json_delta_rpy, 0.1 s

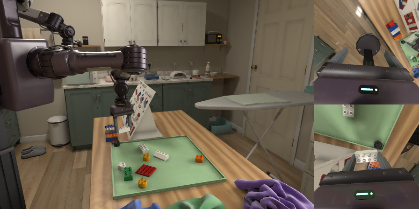R 364 -290 91, 0 0 -100, -90 44 0, 63. L 369 66 370, 0 0 -100, 0 -100 0, 110. Base. Camera -440 -956 497, 84 48 -27, 49 -87 -1

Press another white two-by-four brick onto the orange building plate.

{"right": {"position": {"x": 3.8, "y": 21.2, "z": -0.3}, "rotation": {"roll": -0.1, "pitch": 0.0, "yaw": -3.7}, "grip": 0.50}}
